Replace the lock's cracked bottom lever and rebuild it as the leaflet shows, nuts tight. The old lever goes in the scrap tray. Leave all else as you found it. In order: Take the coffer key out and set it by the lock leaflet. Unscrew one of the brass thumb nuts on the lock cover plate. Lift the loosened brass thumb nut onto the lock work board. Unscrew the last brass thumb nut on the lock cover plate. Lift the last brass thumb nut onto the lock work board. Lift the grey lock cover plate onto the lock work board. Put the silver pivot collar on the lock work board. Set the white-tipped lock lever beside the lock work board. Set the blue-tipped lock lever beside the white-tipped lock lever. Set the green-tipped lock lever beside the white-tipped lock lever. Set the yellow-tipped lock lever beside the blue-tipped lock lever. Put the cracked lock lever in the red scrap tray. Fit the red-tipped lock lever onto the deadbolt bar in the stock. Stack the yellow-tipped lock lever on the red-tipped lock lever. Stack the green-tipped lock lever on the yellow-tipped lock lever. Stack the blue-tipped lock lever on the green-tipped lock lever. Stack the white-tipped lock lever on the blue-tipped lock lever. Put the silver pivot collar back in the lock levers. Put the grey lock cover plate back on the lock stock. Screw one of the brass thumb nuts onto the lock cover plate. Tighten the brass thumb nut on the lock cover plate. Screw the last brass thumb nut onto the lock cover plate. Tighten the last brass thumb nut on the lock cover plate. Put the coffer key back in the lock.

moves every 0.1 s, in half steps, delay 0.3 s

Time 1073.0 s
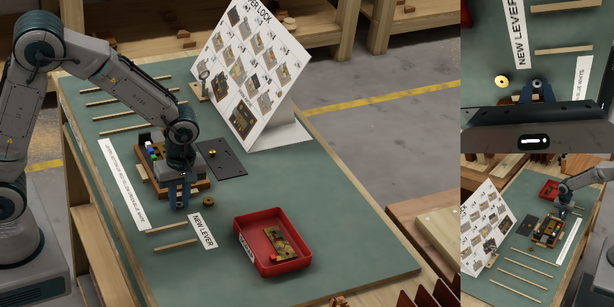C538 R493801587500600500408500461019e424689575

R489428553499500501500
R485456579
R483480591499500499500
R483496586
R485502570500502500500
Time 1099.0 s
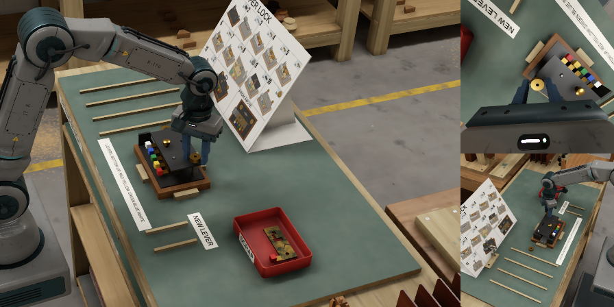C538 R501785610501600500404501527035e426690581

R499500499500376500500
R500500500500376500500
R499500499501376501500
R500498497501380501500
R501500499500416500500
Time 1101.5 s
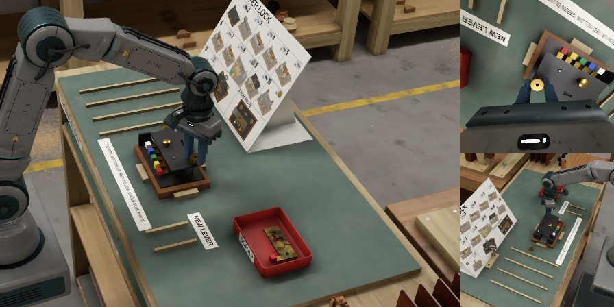C538 R501785610500600500425500567025e426691582

R504502499499626499500
R504502499499626499500
R504502499497626497500
R503502497497624497500
R503502497499624499500
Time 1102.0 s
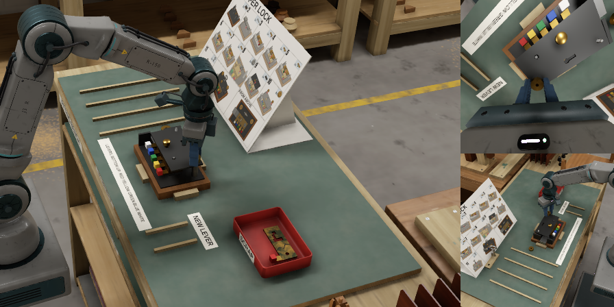C538 R501785610500600500526500596025e425691585

R503502497499624499500
R501502499499626499500
R501502499499626499500
R501502499499624499500
R501502499499624499500e493504522
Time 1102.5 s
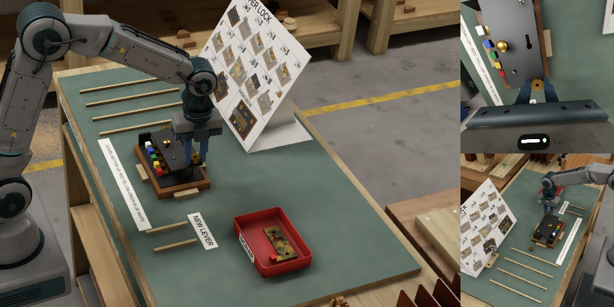C538 R501785610500600500598500520025e424691588

R501502499499622499500
R501502499499586499500
R501502499499538499500
hold
hold
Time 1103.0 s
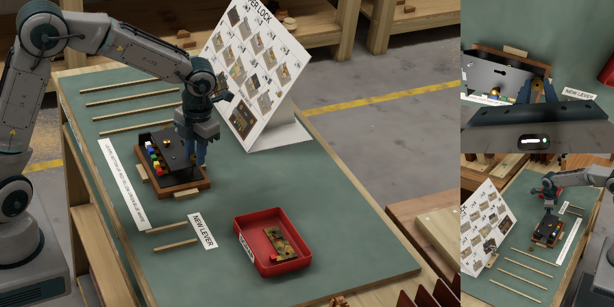C538 R501785610500600500563500423025e422691592

R501502499500500500510
hold
R501502499500496500500
R500500500499458499500
R500500500500412500500
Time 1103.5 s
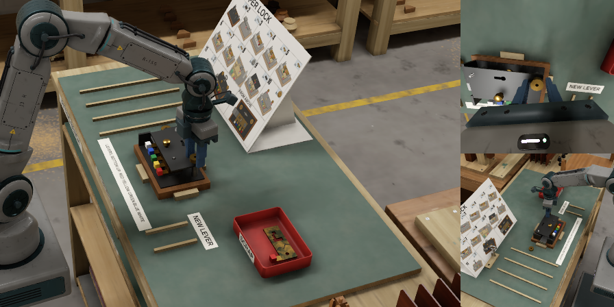C538 R501785610500600500557500418035e422692593

R501498499500384500500
R501498499500378500500
R500498500500376500500
R500500500501376501500
R503500500501376501500
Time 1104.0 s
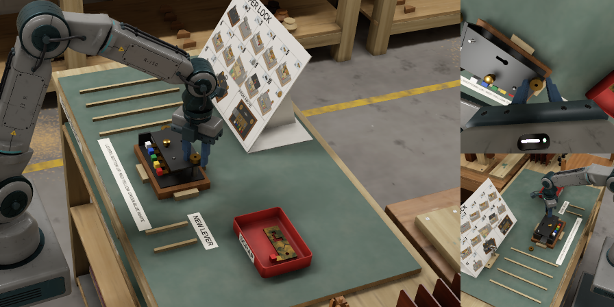C538 R501785609501600499594499466035e423691591

R503500500500376500500
R501500501500374500500
R499500501500374500500
R500500500499376501500
R499500501500376503500
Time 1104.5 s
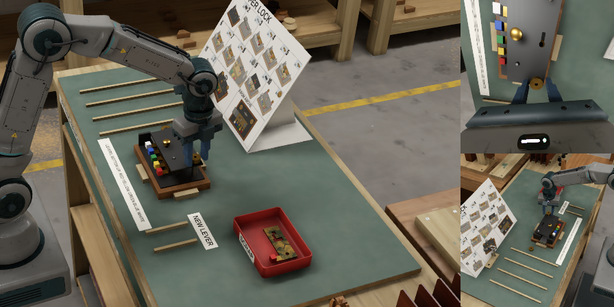C538 R502785610501600500573500569035e424691587

R500500503500376503500
R500500500501376501500
R500500500500376500500
R499500501500376500500
R499500501500376500500
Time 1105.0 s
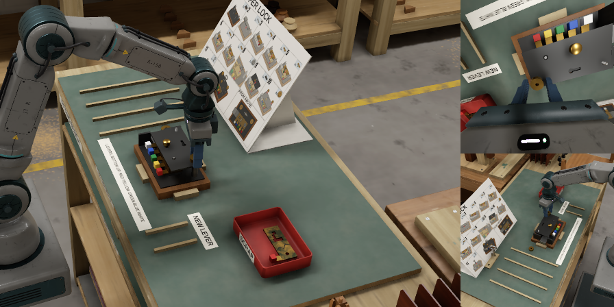C538 R501785610500600499471501596035e425691584

R499498499501376501500
R499498499501376501500
R500500500500376500500
R499500501500376500500
R499500499500374500500
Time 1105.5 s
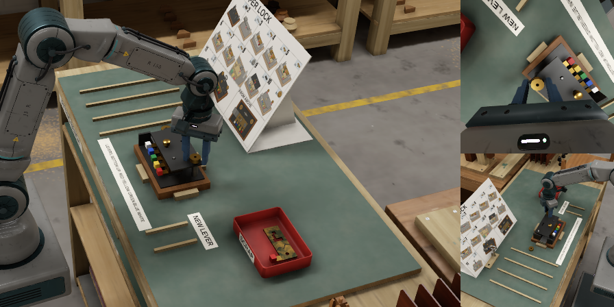C538 R501785610500600500401500517035e426691581

R499500499500374500500
R499500499500376500500
R499500499500376503500
R500500497500380503500
R501500499500416500500
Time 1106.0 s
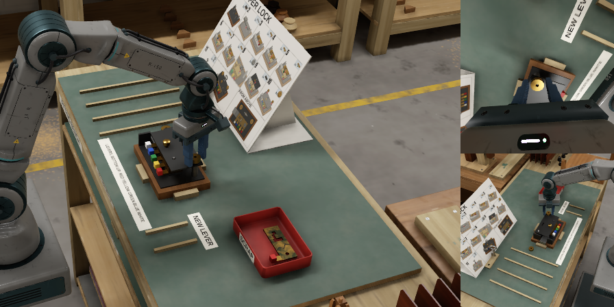C538 R501785610501600499441500419035e427691578

R500500500501462499481
hold
hold
hold
R500500500500504500500
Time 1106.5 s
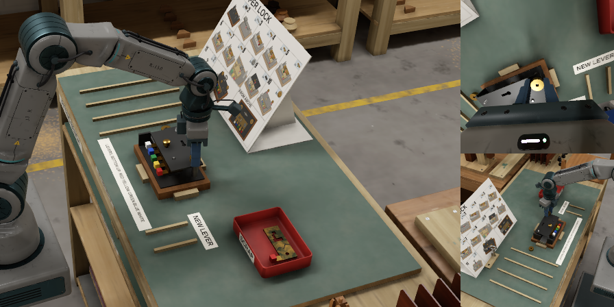C538 R501785610501600499509499400026e428691576

R500500500500540500500
R500500500500588500500
R500500500500616500500
R500500500500624500500
R501500501500624500500
R501500501499624499500
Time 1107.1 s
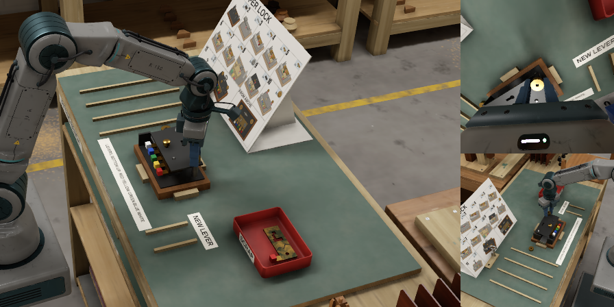C538 R501785610501600499479500402026e427691577

R501500501499624499500
R501500501499624499500
R503500503499624499500
R503500503500624497500
R504500502500624497500
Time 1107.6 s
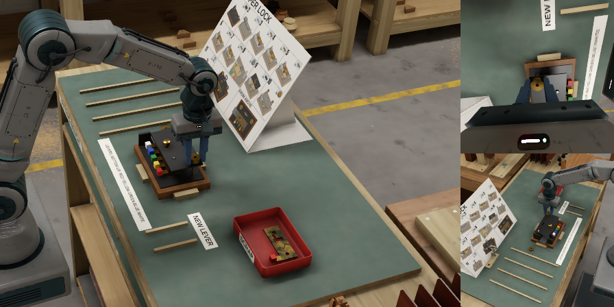C538 R501785610500600499403500474026e427691580

R504500502500626497500
R504500502499626499500
R504502502499624499500
R506502500499624499500
R506502500497624497500
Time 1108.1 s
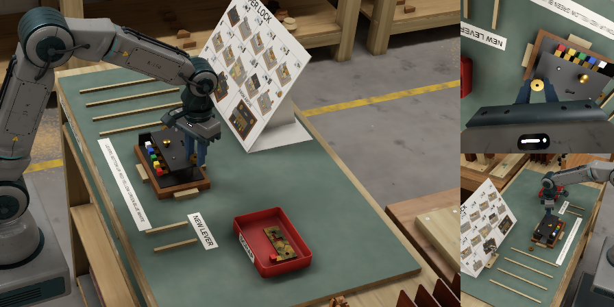C538 R501785610500600500434500575026e426691582

R504502499497624497500
R504502499499624499500
R504502499499626499500
R504502499499624499500
R504502499499624499500
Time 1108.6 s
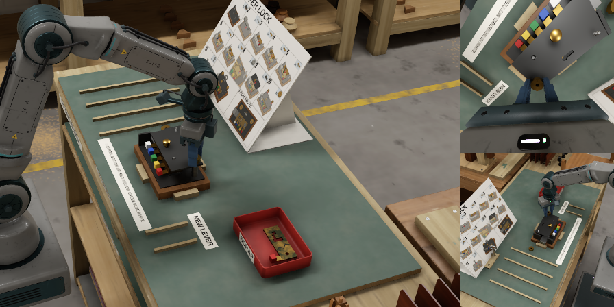C538 R501785610500600500537500593026e425691585

R503502497499624499500
R503502497499626499500
R501502499497626500500e493502522
R501502499497624500500
R501502499497620500500
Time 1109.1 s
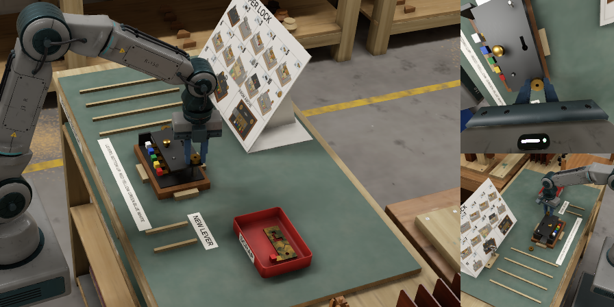C538 R501786610500600500600500509026e423691588

R501502499499584499500
R501502499499538499500
hold
hold
R501502499499500499510
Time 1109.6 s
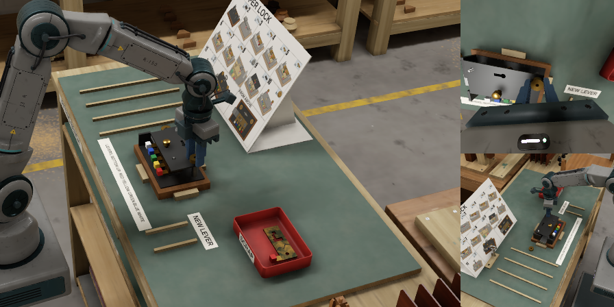C538 R501785610500600500560500420026e422691593

R501502499499500499509
R500502500499496499500
R500500500500460500500
R501500499500414500500
R503498497500384500500
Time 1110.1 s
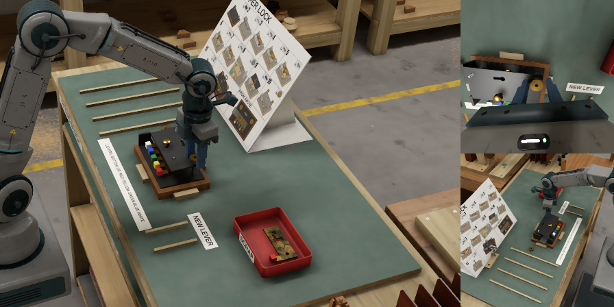C538 R501786610500600500557500418035e422692593

R501498499500376500500
R500500500501376501500
R501500499501376501500
R501500501500376500500
R501498501500376500500
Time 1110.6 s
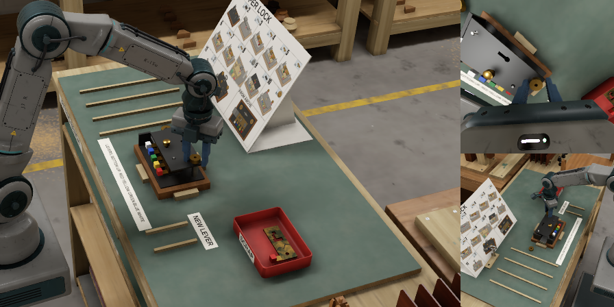C538 R501786610501600499597499477035e423691590

R501500501500374500500
R500500500501376501500
R500500500499376501500
R499500501499376501500
R500500503500376500500
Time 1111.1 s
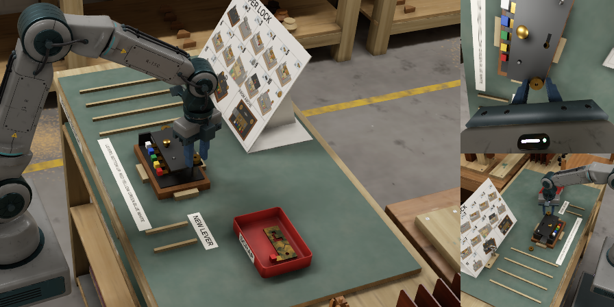C538 R502786610501600500564500577035e424691586

R500500500501376501500
R500500500501376501500
R499500501500374500500
R499500501500374500500
R497498500500376500500
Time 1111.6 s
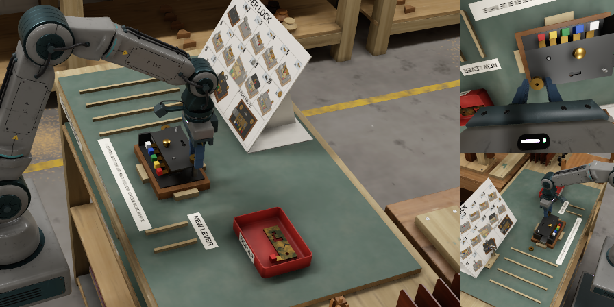C538 R501786610501600499461501592035e426691583

R500500500499376501500
R499500499499376501500
R497500500501376501500
R499500499501376501500
R499500499500376500500
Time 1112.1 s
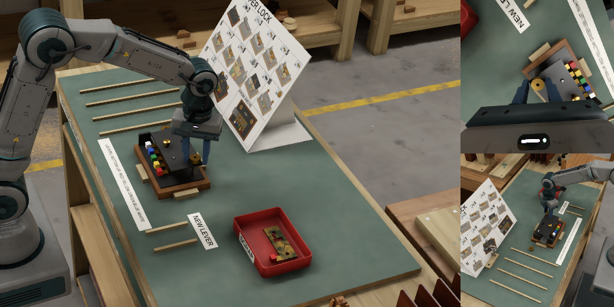C538 R501786610501600499400501505035e426691581

R500500500500376500500
R499500499501376501500
R500500497501378501500
R500500497500414500500
R500500500500462500481
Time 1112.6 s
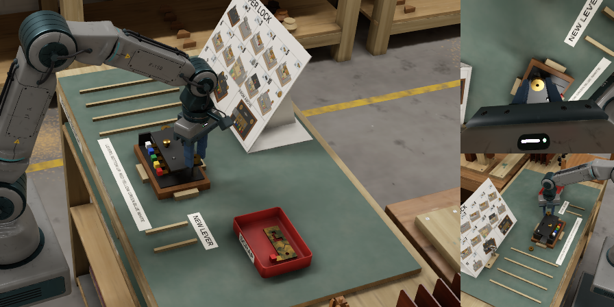C538 R501786610501600499450500413035e427691578

hold
hold
hold
R501500499500504500500
R500500500500540500500
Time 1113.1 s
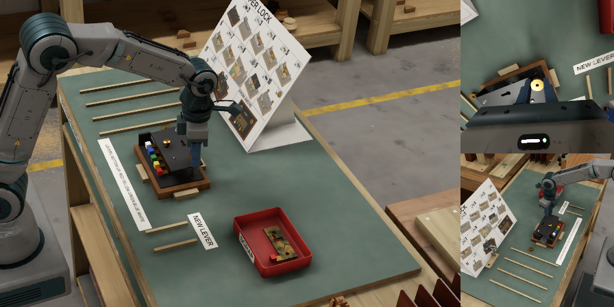C538 R501786610500600499509499400024e428691576

R500500500500588500500
R501500501499616499500
R501500501499624499500
R501500501499624499500
R501500501499624499500
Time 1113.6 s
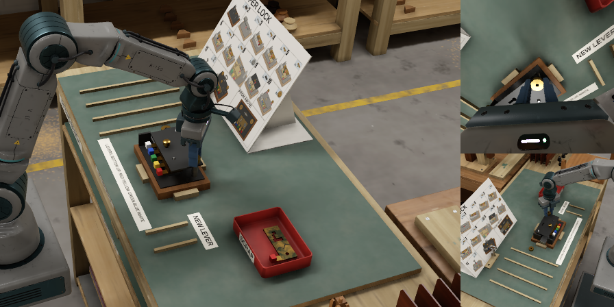C538 R501786610500600500469500405024e428691577

R503500503499624499500
R503500503499626499500
R504500502499626499500
R504500502500624497500
R504500502500624497500
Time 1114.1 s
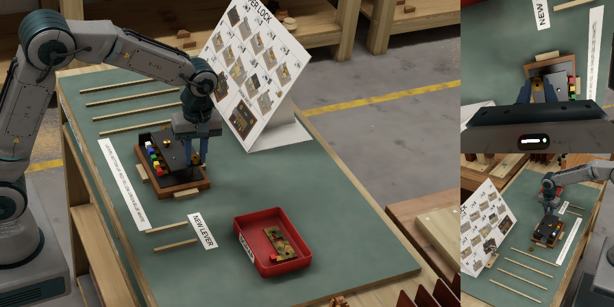C538 R501786610500600499401500485024e427691580

R504500502499624499500
R506502500499624499500
R506502500499624499500
R506502500497626497500
R506502500497626497500
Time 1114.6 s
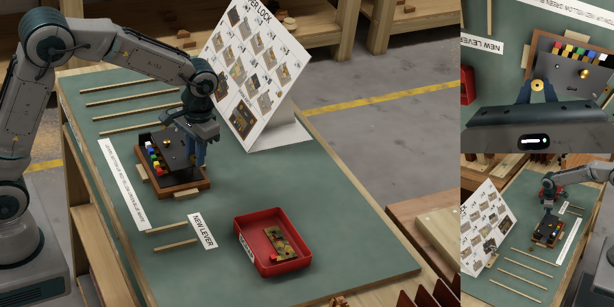C538 R501786610500600500442500582024e426691582

R506502500497624497500
R504502499499624499500
R504502499499624499500
R504502499499624499500
R504502499499624499500
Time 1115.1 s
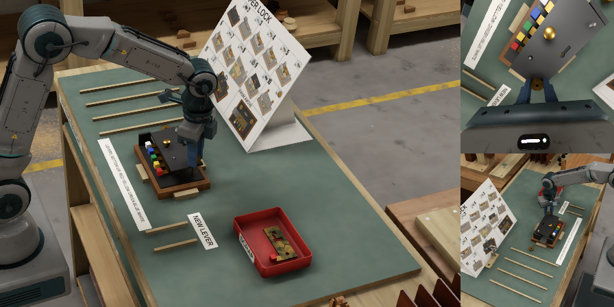C538 R501786610500600500547500588024e425691585

R503502497499626499500
R503502497499626499500e493502522
R501502499497624500500
R501502499497624500500
R501502499497622500500
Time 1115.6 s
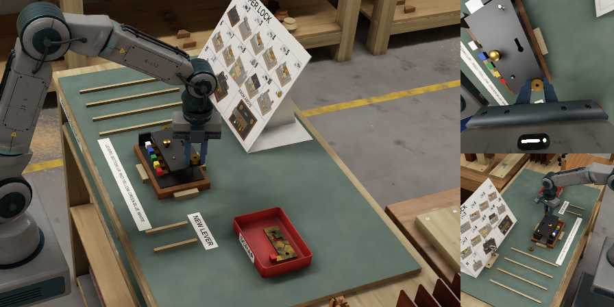C538 R501786610500600500600500497024e424691588

R501502499499586499500
R501502499499538499500
hold
hold
R501502499499500499511
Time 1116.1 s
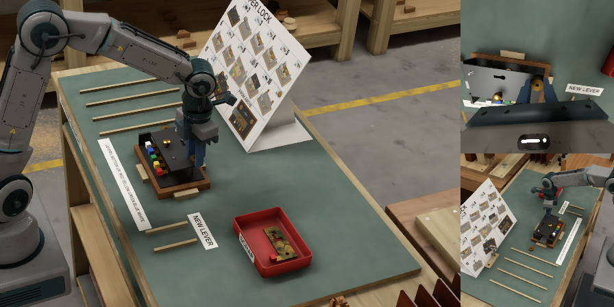C538 R501786610500600500558500418024e422691593

hold
R500502500499496499500
R500500500500460500500
R501500499500416500500
R501500499499388501500
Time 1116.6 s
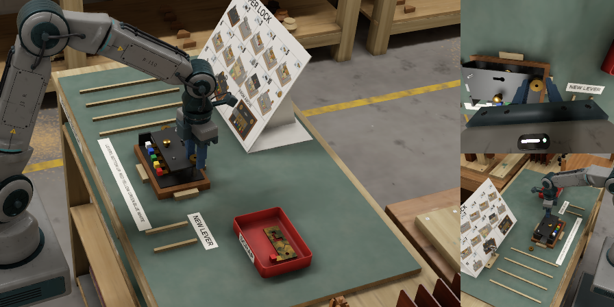C538 R501786610501600500557499418035e422691593

R501500499499380501500
R501498501501380501500
R500498500501380501500
R500498500501380501500
R501500501501380501500
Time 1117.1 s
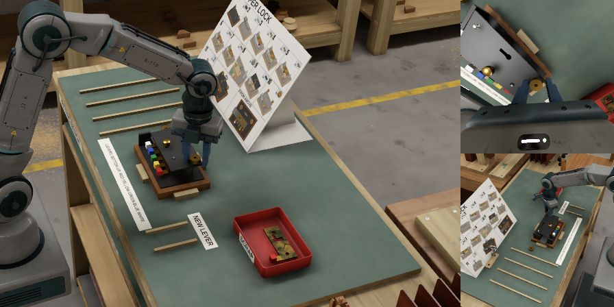C538 R501786609501600499599499485035e423691591

R501500501500380500500
R501500501500380500500
R500500503500380500500
R501500501501380501500
R500500500501380501500
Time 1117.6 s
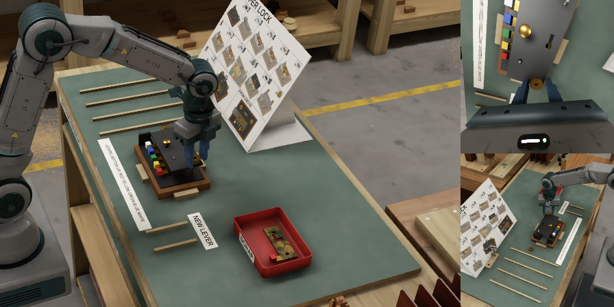C538 R501786610501600499552500585035e425691586

R500500500499380501500
R499500501500378500500
R499500501500378500500
R497500500500380500500
R497500500499380501500
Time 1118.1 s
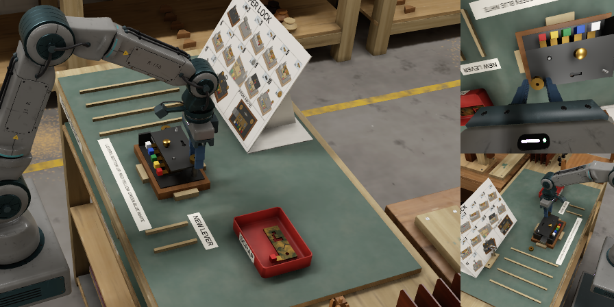C538 R502786610501600499460501592035e426691584

R499500501500380503500
R500500500501380501500
R499500499500380500500
R499498499500384500500
R499500499500418500500
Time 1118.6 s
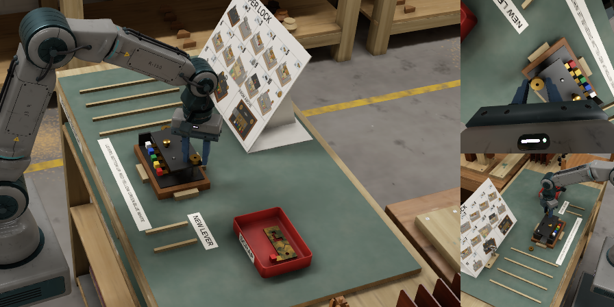C538 R501786610500600499400500508035e427691581

R501500499500464500481
R500500500500492500500
hold
hold
R500500500500504500500
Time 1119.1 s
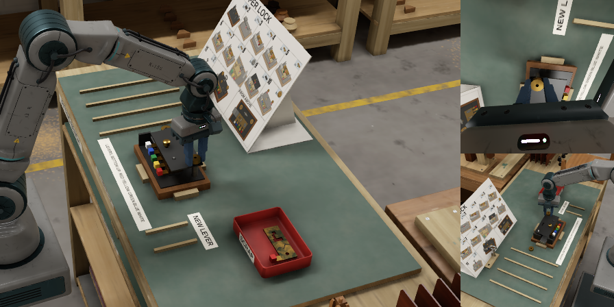C538 R501786610501600499418500443024e427690579

R501500501500540500500
R501500501500588500500
R501500501500616500500
R503500503500624500500
R504500502499626499500
R504500502499626499500
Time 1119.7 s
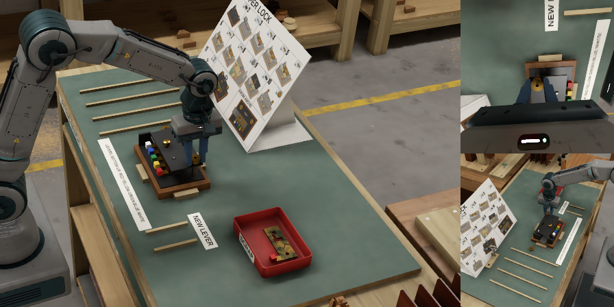C538 R501786610500600499405500468024e427691580

R504500502499626499500
R504500502500626497500
R506500500499626499500
R506500500499626499500
R504500499497626497500
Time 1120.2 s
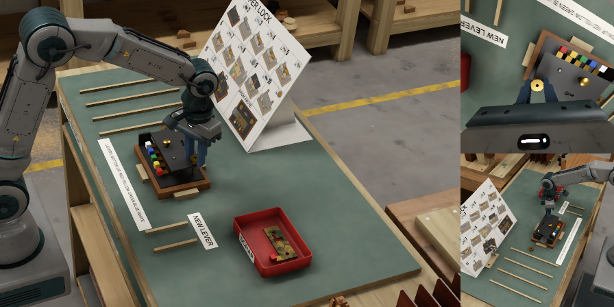C538 R501786610500600500429500570024e426691582

R504500499497624497500
R504500499497624497500
R504500499499626499500
R503500497499618499500
R503500497499608499490
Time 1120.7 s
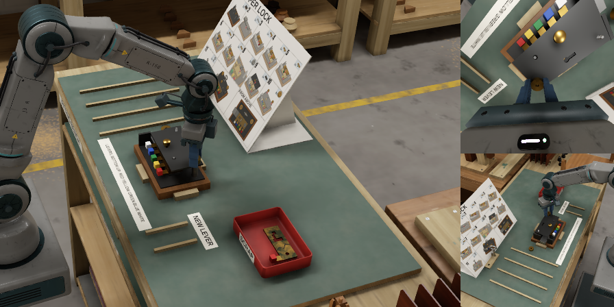C538 R501786610500600500531500595024e425691585

R503500497499594499500
R503500497499582499500
R503500497497568500500
R503500497497558500500
R503500497499538499500
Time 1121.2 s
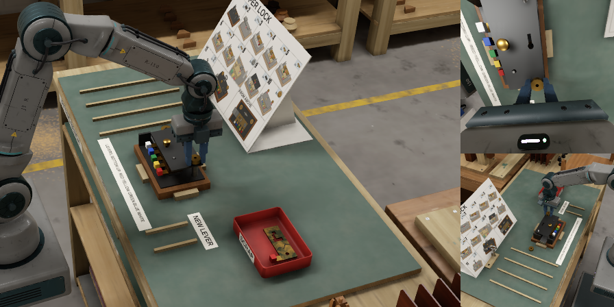C538 R501786610500600500596500527024e424691588

hold
hold
R503500497499504499514
hold
hold
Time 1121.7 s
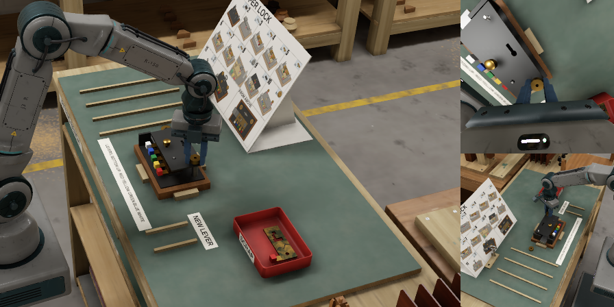C538 R501786610500600500599500489024e423691589

R500500500500502500500
hold
R500490500
R500476500
R497466506500492500503
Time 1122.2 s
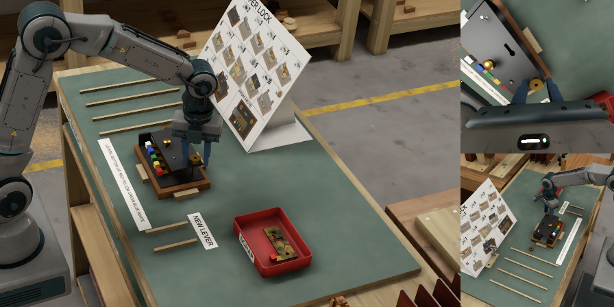C538 R501786609501600499599499487038e423691589

R494466514500482500500
R487478531500464500500
R481490544500444500500
R476498560500426500500
R473500568501414501500
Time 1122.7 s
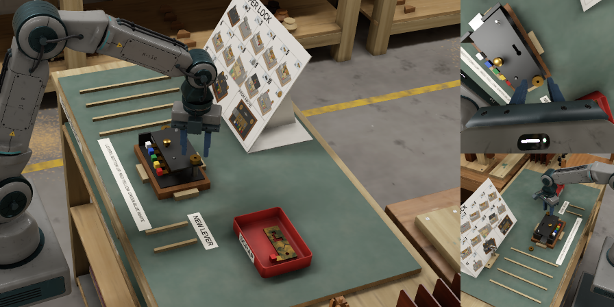C538 R500780611501600499600499495041e422690588

R469500574501408501500
R469500574501406501500
R469500574500406500500
R469500574500408500500
R469500574501408501500
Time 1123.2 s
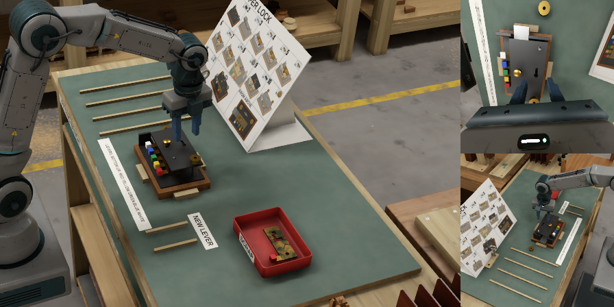C538 R494779628500600500579500562041e420690590

R470502571501406501500
R474504561501406501500
R478508550501408501500
R482516546500416500500
R482528546500428500500
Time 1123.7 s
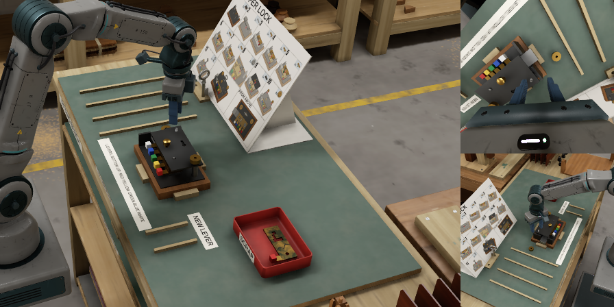C538 R486779647500600500506500600041e421692594

R481552544500456500500
R483574537501482501500
R489570524e511518533
R495550510e507512523
R500524503
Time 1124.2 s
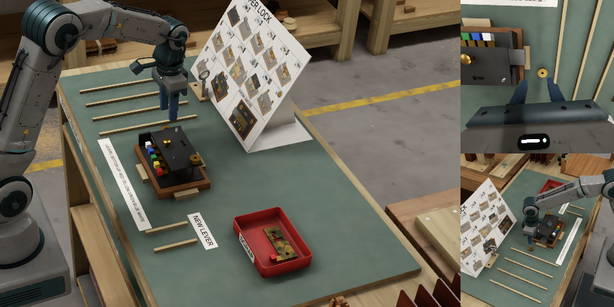C538 R482788659500600499450500586041e425694599

R500510500
hold
hold
hold
hold
